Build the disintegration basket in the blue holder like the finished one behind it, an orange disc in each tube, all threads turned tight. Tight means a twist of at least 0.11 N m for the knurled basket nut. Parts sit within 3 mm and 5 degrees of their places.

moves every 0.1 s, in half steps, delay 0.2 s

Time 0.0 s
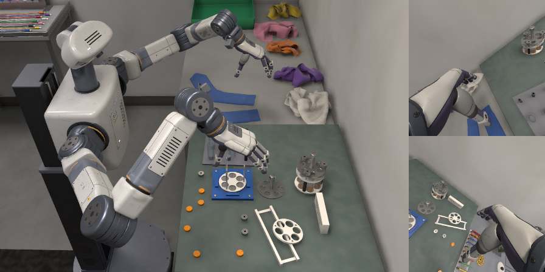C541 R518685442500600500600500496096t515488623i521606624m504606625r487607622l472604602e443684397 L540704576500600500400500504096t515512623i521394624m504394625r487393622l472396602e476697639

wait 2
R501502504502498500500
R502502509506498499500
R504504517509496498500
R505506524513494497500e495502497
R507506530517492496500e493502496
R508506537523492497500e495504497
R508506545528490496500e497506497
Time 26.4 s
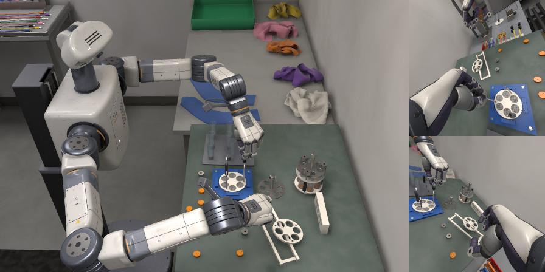C541 R526723429502595531584482551025t516519606i516574608m507543574r490540566l479539560e428704390 L527731499500600499454500589003t515463625i524445626m506446625r490459561l478460555e495708596

hold
Lt500494498m500502499
hold
hold
L502502502
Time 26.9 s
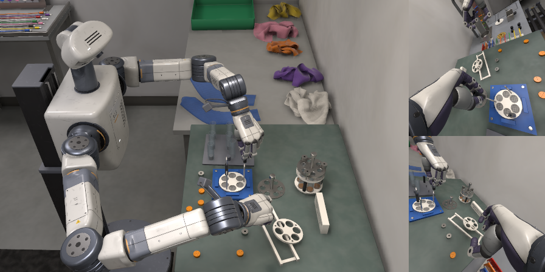C541 R526723429502595531584482551025t516519606i516574608m507543574r490540566l479539560e428704390 L527731499500600499454500589003t515464625i524445626m506445625r490459561l478460555e495709596

L502506502500500502500
L500510502499500504500
L500512502
L500512502
L500512500
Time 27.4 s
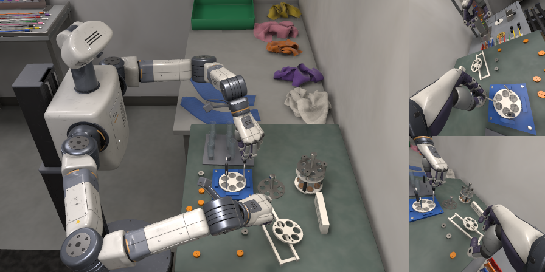C541 R526723429502595531584482551025t516519606i516574608m507543574r490540566l479539560e428704390 L527733499498600499454500589003t514464625i524445626m506445625r490459561l478460555e495709597

L500512500
L500512500
L500508500
hold
hold
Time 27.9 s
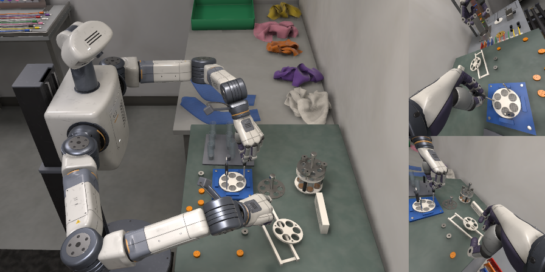C541 R526723429502595531584482551025t516519606i516574608m507543574r490540566l479539560e428704390 L527736499498600499454500589003t514464625i524445626m506445625r490459561l478460555e495711597

L500520500
L500540500
L500556500
L500558500
L500560500
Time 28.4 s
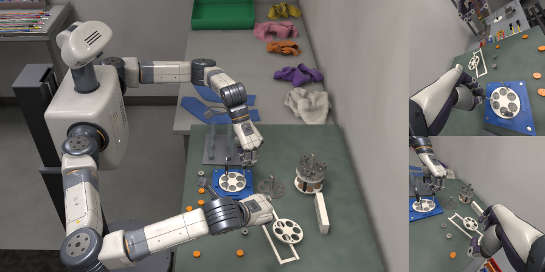C541 R526723429502595531584482551025t516519606i516574608m507543574r490540566l479539560e428704390 L527742499498600499454500589003t514464625i524445626m506445625r490459561l478460555e494715598

L500558500
L500546500
L500534500e497510505
L500516500e499502504
hold
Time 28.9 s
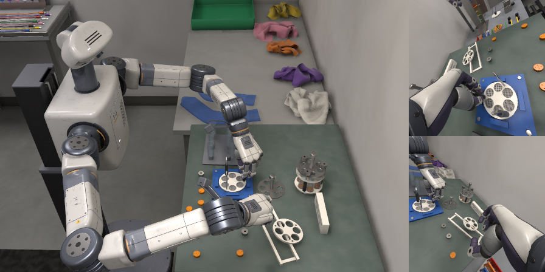C541 R526723429502595531584482551025t516519606i516574608m507543574r490540566l479539560e428704390 L527755499498600499454500589004t514464625i524445626m506445625r490459561l478460555e493722599

L500500500
hold
hold
Lt501497499i500502499m500501499
L500498500t500499500i500501500m500501500
L500494500t500502500i500498500m500498500
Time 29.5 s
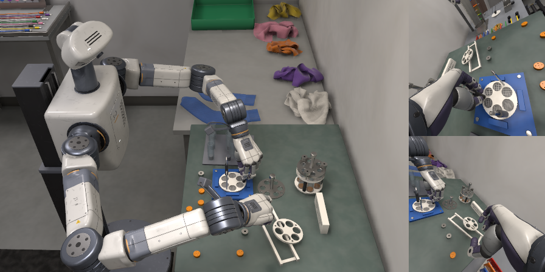C541 R526723429502595531584482551025t516519606i516574608m507543574r490540566l479539560e429704390 L527755499498600499454500589004t514464625i524445626m506445625r490459561l478460555e493722599

L500488500t500504500i500496500m500496500
L500470500t500510500i500489500m500489500r500500501l500500501
L500446502500498500500t500510500i500487500m500488500r500501503l500501502
L500420508500496500500t500506500i500491500m500492500l501502503
L502410517500494500500r500501503l501501503
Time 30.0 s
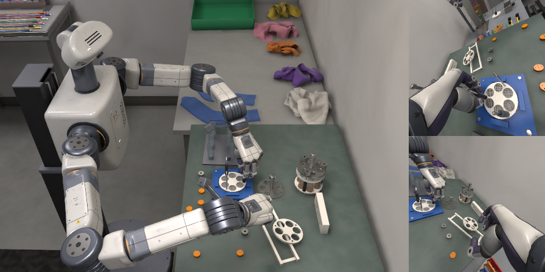C541 R526723429502595531584482551025t516519606i516574608m507543574r490540566l479539560e429704390 L527751499498600499454500589018t514471625i524438626m506438625r490459561l478460556e493720599

L505428532500494500500r500500502
L507456549500494500500t501500500r500500502
L508486574500494500500l500500501
L511496595500494500500e477496581
L514504610502494500500
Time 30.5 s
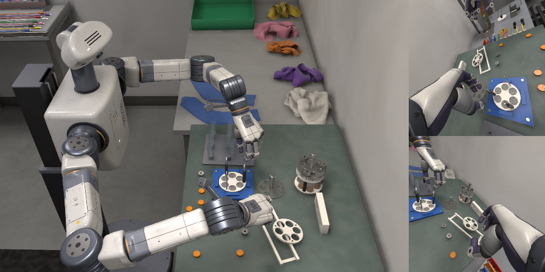C541 R526724429502595531584482551025t516519606i516574608m507543574r490540566l479539560e428704390 L528735509499600499449501586028t515475625i524432626m506432625r490460566l479461559e493712606

L514504616502494500500
L514508618500492500500
L512510616500492500500
L512516616502492498500
L512526609502492498500
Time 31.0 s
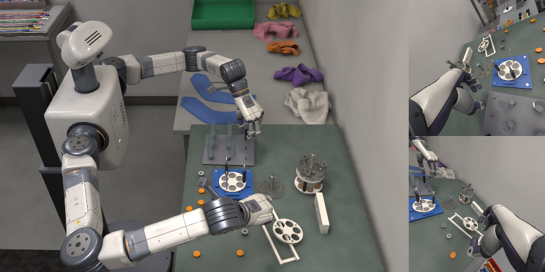C541 R526724429502595531584482551025t516519606i516574608m507543574r490540566l479539560e428704390 L532737537499600499444501583028t515475625i524432626m506432625r490460566l478461560e483714628

L512542593
L509554570500494500500
L506552538
L501540515e487508511
L500522500
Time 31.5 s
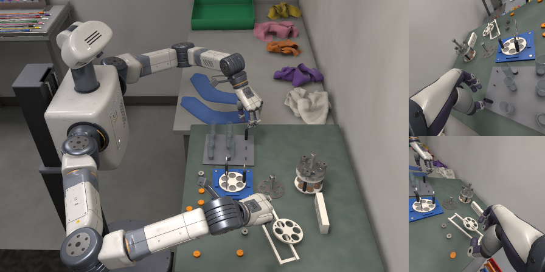C541 R526723429502595531584482551025t516519606i516574608m507543574r490540566l479539560e428704390 L534745557500600499439501580028t515475625i524432626m506432625r490460566l478461560e474718640

hold
hold
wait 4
L500520500
L500540500
L498548500
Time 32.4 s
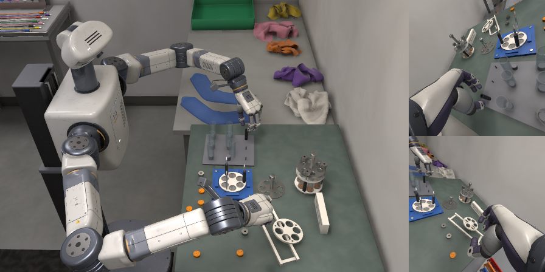C541 R526723429502595531584482551025t516519606i516574608m507543574r490540566l479539560e428704390 L534749558500600500439500579028t515475625i524432626m506432625r490460566l478461560e472719642

L500536500
L500522500
hold
hold
hold
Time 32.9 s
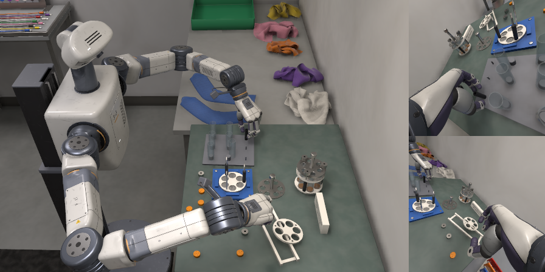C541 R526723429502595531584482551025t516519606i516574608m507543574r490540566l479539560e428704390 L534758558500600500439500579028t515475625i524432626m506432625r490460566l478461560e470722642

Lt500493500i500507500m500505500
hold
Li500507500m500505500
Lt500494500i499507500m500505500
Lt500495500i500507500m500505500
Lt500494500i500507500m500505500
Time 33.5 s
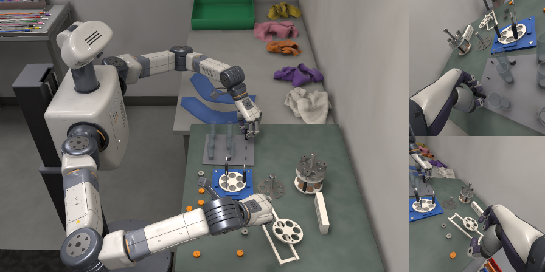C541 R526723429502595531584482551025t516519606i516574608m507543574r490540566l479539560e428704390 L534758558500600500439500579015t515468625i524439626m506438625r490460566l478461560e470723642

Li500506499m500505499
Lt500499499i499502499m500505500
Lm500505500
Lt500492498i499504499m500500499
Lt501490498i499506499m500499499r500500498l501500498
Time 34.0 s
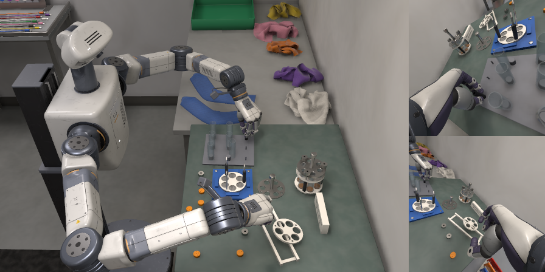C541 R526723429502595531584482551025t516519606i516574608m507543574r490540566l479539560e428704390 L534758558500600500439500579006t515465625i524445626m506445626r490460566l478461560e470723642

Lt500490498r500500497
Lt500493498i499506498m500502499l501500497
Lr500499497
hold
Lt502493498l500499499
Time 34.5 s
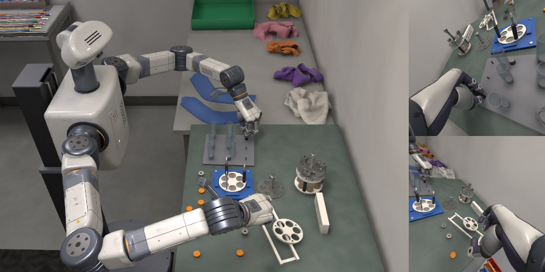C541 R526723429502595531584482551025t516519606i516574608m507543574r490540566l479539560e428704390 L534758558500600500439500579003t514463625i525446626m506444625r490460563l479461557e470723642

hold
L500496500
L500482500
L500464498
L498452498
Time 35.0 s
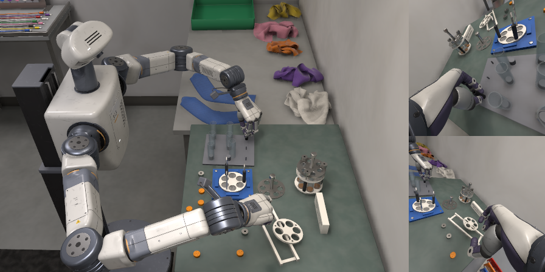C541 R526723429502595531584482551025t516519606i516574608m507543574r490540566l479539560e428704390 L534758558500600500439500579003t514463625i525446626m506444625r490459561l479460556e470722642

L496444491502502500500
L490438471502504500500
L484432445500506500500
L475436420500506500500
L470442405500506500500e548472443
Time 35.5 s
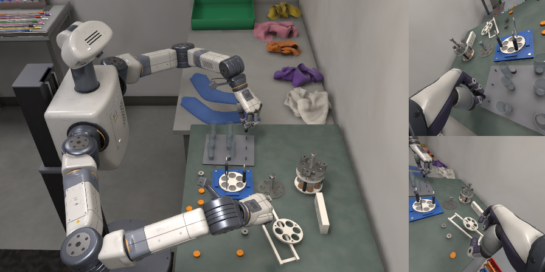C541 R526723429502595530584482551025t516519606i516574608m507543574r490540566l479539560e428704390 L533745554500600500441500580003t514463625i525446626m506444625r490459561l479460556e473718640

L466452398500508500500e550470434
L465458393500508500500e547474431
L465464393500508500500e544476426
L465464393500506500500e541474419
L465468393500506500500e538474414
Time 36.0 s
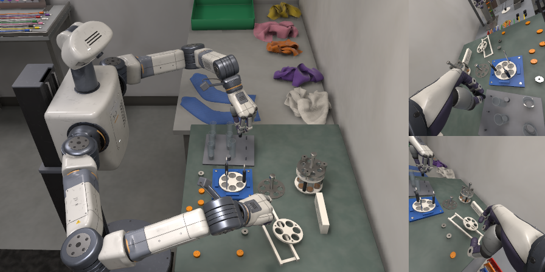C541 R526723429502595530584482551025t516519606i516574608m507543574r490540566l479539560e429704390 L525732530500600500446500584003t514463625i525446626m506444625r490459561l479460556e485712626

Re500498500 L465470393498508500500e533474411
L465476393498508502500
L465484393498508500500
L468508407500506500500
L476526427500506500500
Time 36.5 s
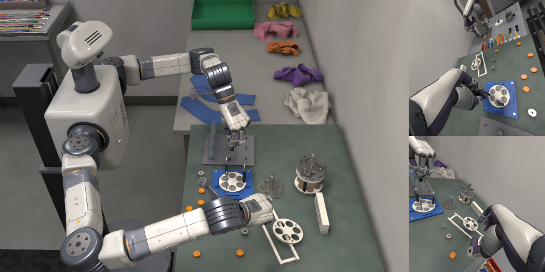C541 R526723429502595530584482551025t516519606i516574608m507543574r490540566l479539560e428704390 L515724501500600500451500587003t514463625i525446626m506444625r490459561l479460556e495704600

L487536458
L495534485
L498522500
L500508502
hold
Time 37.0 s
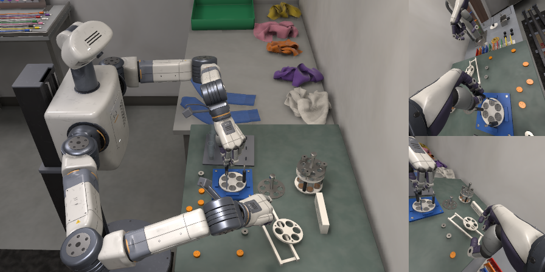C541 R526723429502595530584482551025t516519606i516574608m507543574r490540566l479539560e428704390 L512731491500600500454500589003t514463625i525446626m506444625r490459561l479460556e496708592

hold
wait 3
L500502500498500500500
L500506502496500499500
L499510504495500497500
L499512504493500496500
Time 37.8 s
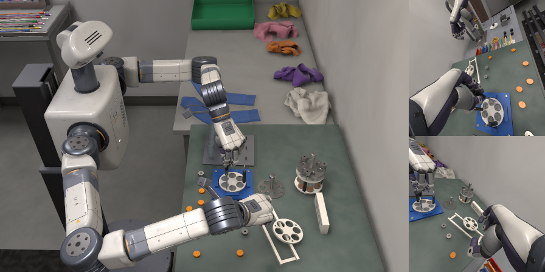C541 R526723429502595531584482551025t516519606i516574608m507543574r490540566l479539560e428704390 L512731491500600499454500589003t514463625i525446626m506444625r490459561l479460556e496708592

L499512504492500498500
L500512502
L500512500
L500514500
L500510500
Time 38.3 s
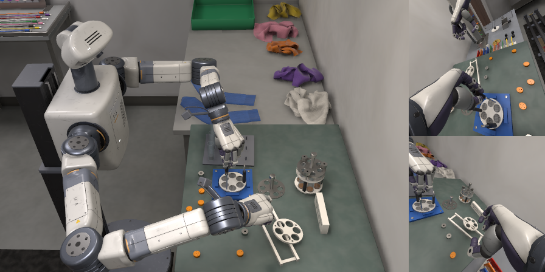C541 R526723429502595531584482551025t516519606i516574608m507543574r490540566l479539560e428704390 L512734492501600494454506589003t514463625i525446626m506444625r490459561l479460556e495711595

hold
hold
L500520500
L500540500
L500556500e496522509
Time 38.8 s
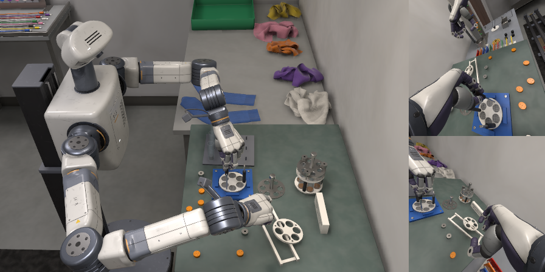C541 R526723429502595531584482551025t516519606i516574608m507543574r490540566l479539560e428704390 L512737492501600494454506589003t514463625i525446626m506444625r490459561l479460556e495713596

L500558500e495526505
L500560500e494528509
L498558500e493532505
L500546500
L500534500
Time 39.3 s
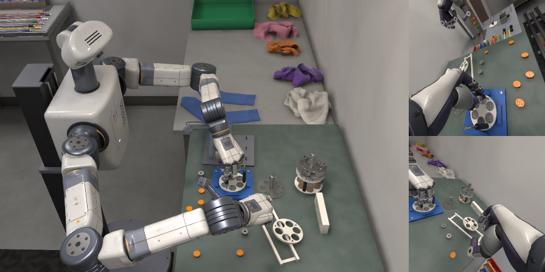C541 R526723429502595531584482551025t516519606i516574608m507543574r490540566l479539560e428704390 L512749492501600494454506589003t514463625i525446626m506444625r490459561l479460556e494719597

L500518500
hold
hold
hold
R507500504500506502500 L500498500t502495499i499504499l500500499
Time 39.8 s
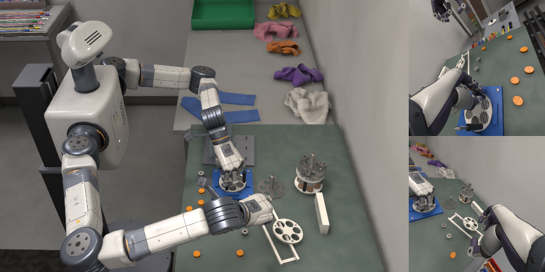C541 R526723429502595531584482551025t516519606i516574608m507543574r490540566l479539560e428704390 L512755492501600494454506589003t514463625i525446626m506444625r490459561l479460556e493723598

R514502509497512505500 Lt501498500i499501500m500501500l500500499
R523510516492522506500 L502496500t500501500i500499500m500499500l500500501
R529518519490530508500 L502490500t500503500i500495500m500497500l500500501
R530524521488534508500 L500468500500498500500t500505500m500494500
R532526522488536509500 L500442502498494502500t500515499i499484498m500483500r500500502l500500501
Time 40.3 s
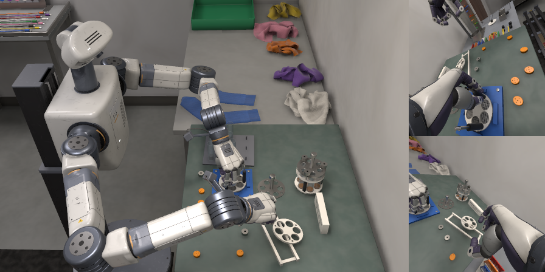C541 R530725431501596527590487542025t516519606i516574608m507543574r490540566l479539560e430703390 L512755492501600494454506589005t515464625i525445627m506443625r490459561l478460556e493723598

R534528520488538509500 L502412509493490503500t500514499i499486499m500486500l500500502
R534528522488538509500 L506396520493488503500i499488499r500500502
R534528522488536509500 L513400542493486503500r500500502
R534528522488536509500 L518418564491486504500r500500502l501500501
R534528522488536509500 L525444590491486504500
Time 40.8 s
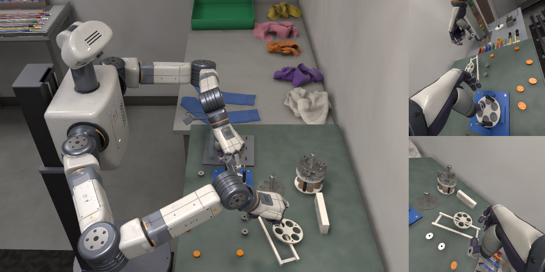C541 R538732436500599517599498513025t516519606i516574608m507543574r490540566l479539560e438703393 L512737494500600491448508585037t514479624i524428625m506427625r490459563l478460558e494716598

R534528522488536509500 L529468607491486504500r500501501e470498596
R534530522488538509500 L531480616491486504500r500501501l500501501e463498600
R532530522488538509500e559492538 L532482618491486504500
R530532519488536508500e555494537 L531482616493486505500
R533530518488536508500 L532480618493486505500
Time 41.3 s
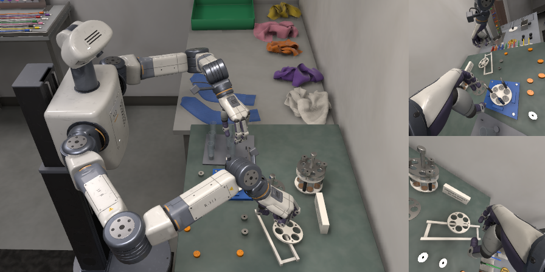C541 R546739441495600508598506482025t516519606i516574608m507543574r490540566l479539560e450702399 L519726518499599483437513577038t514480624i524427625m506427625r490460566l479461559e489712618

R530536519488536509500 L530482618493486505500
R529536519487536511500 L531484616491486504500
R527538516488536509500 L533482616491484504500
R525540516488536509500 L533484616491484504500
R522542513488536509500 L530494610493486505500
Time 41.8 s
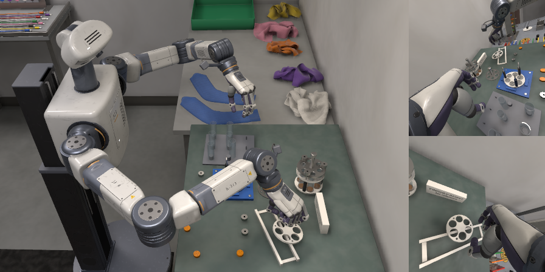C541 R553747445488599500587510452025t516519606i516574608m507543574r490540566l479539560e465702410 L527721546498597475428516568038t514480624i524427625m506427625r490460566l478461559e475713639

R520542511488536509500 L526508594493488503500
R515540507490532510500 L518522566495492503500
R509534506492526506500 L509526533498494502500
R504530501495516503500 L504518509
R500528498e506504510
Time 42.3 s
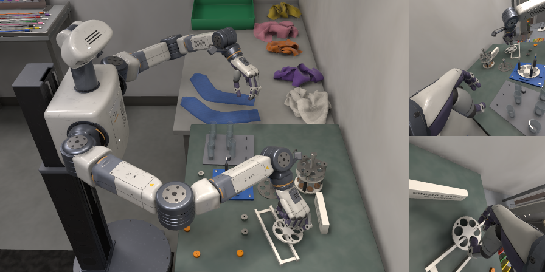C541 R557757447480598495568511428025t516519606i516574608m507543574r490540566l479539560e477705425 L533722569498595469421518559038t514480624i524427625m506427625r490460566l478461559e462714651

hold
R500506500
R500498502500500500500
hold
R500500500
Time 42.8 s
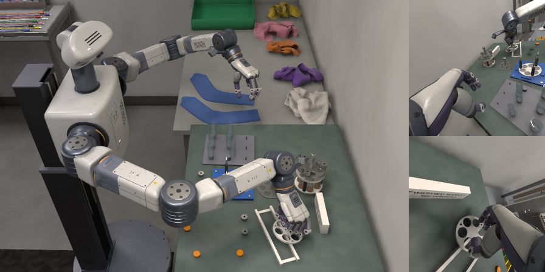C541 R558761447479598495564510424025t516519606i516574608m507543574r490540566l479539560e479706428 L533723569499595469420518558038t514480624i524427625m506427625r490460566l478461559e461715652

hold
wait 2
R498512500
R494526499498500502500
R494530499
R496522501 L500500500
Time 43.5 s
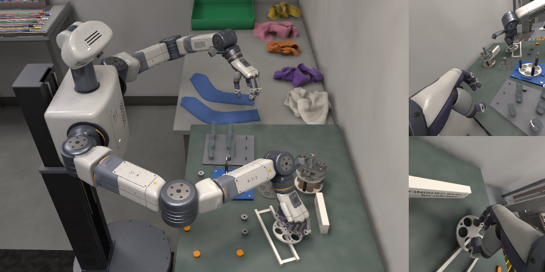C541 R557763447478597494564510424025t516519606i516574608m507543574r490540566l479539560e479706428 L533723569499595469421518558038t514480624i524427625m506427625r490460566l478461559e461715652

R498512502
hold
hold
hold
Rt501504500i501495500
hold
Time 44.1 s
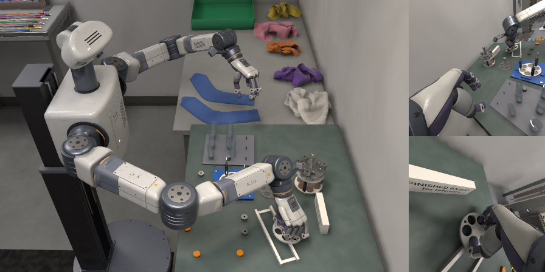C541 R556767447478597494564510424025t516519606i516574608m507543574r490540566l479539560e479709428 L533723569499595469421517558038t514480624i524427625m506427625r490460566l478461559e461715652

Rt500504500i500495500
Ri501495500
Rt500502500i501495500
Rt500499500i500499500
Rt500502499i500498498m500500498r500500498l500500498
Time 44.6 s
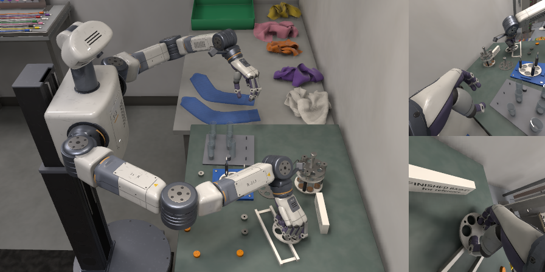C541 R556767447478597494564510424018t517523606i517568608m507543574r490540566l479539560e479709428 L533723569499595469421517558038t514480624i524427625m506427625r490460566l478461559e461715652

Rt500503499i500498498m500500497r500500497l501500497
Rt501505499i501496499m500500497
Rm500500497r500500497l501501497
Rt500502499i500496499m500500497r500500497
Rt500501499i500497499m500500497l500500498
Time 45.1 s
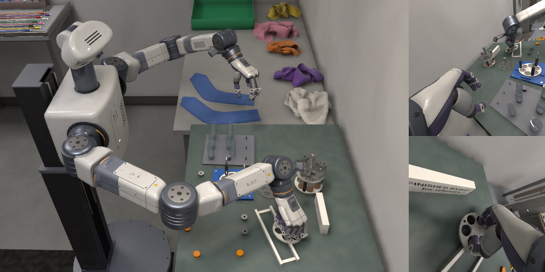C541 R556767447478597494564510424017t517524607i517568608m507543571r490540563l479539557e479708428 L533723569499595469421517558038t514480624i524427625m506427625r490460566l478461559e461715652

Rr500501498l500500499
R500498500
R500486500500498500500
R498468502500494498500
R492454508503484497500
R483448521505474497500
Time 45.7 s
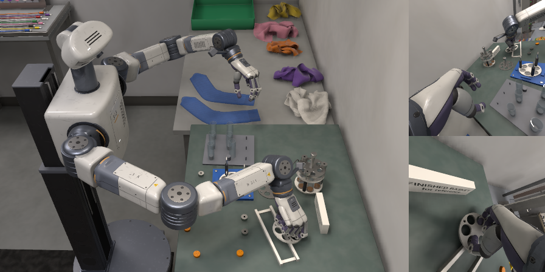C541 R556766447478597493564510424017t517524607i517568608m507543568r490541560l479540555e479708428 L533723569499595469421517558038t514480624i524427625m506427625r490460566l478461559e461715652

R474448533505466497500
R467450546505462497500
R459458552507460495500
R457462554507462495500e476482470
R455468555507460497500e477482474 Le497494503
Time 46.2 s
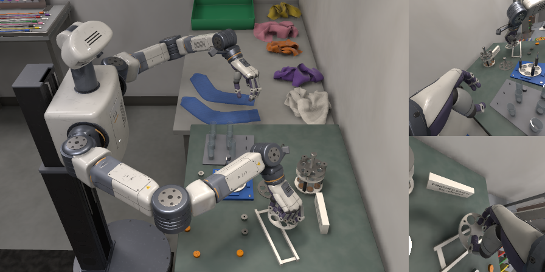C541 R551753455483598492582510444017t517524607i517568608m507543568r490541560l479540555e473703419 L533723569499595469421517558038t514480624i524427625m506427625r490460566l478461559e461715652

R456470560507460497500
R454476559507460497500
R456472560507462495500
R454476559507460495500 L500500500
R454476559507460497500
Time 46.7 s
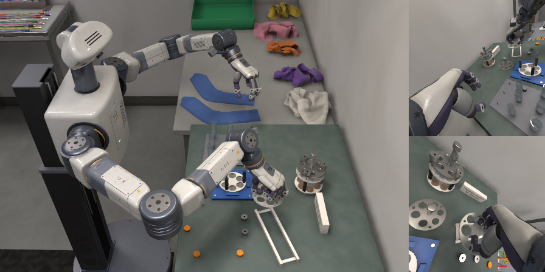C541 R541746467489599492595509471017t517524607i517568608m507543568r490541560l479540555e469700414 L533723569499595469420517558038t514480624i524427625m506427625r490460566l478461559e461714652

R454476559507460497500
R456476560507462497500
R456478560507462495500e493490494
R456480560507460495500e495494495
R454482559507460497500e498498498
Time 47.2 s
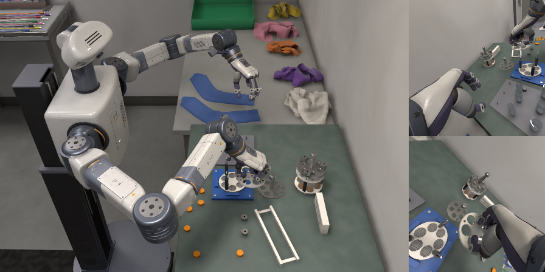C541 R530740482494600495600506506017t517524607i517568608m507543568r490541560l479540555e466700412 L533723569499595469421517558038t514480624i524427625m506427625r490460566l478461559e461714652

R454488559507460497500e500502500 Le498498502
R460506550505464497500
R471518538505472497500
R485524521504482499500
R492526508
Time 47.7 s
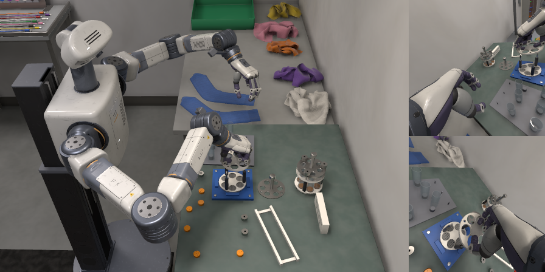C541 R519737497499600498592501538017t517524607i517568608m507543568r490541560l479540555e466700411 L533724569499595469421517558038t514480624i524427625m506427625r490460566l478461559e461714652

R498518500
R500508500500498500500
hold
R502500500500500500500
hold
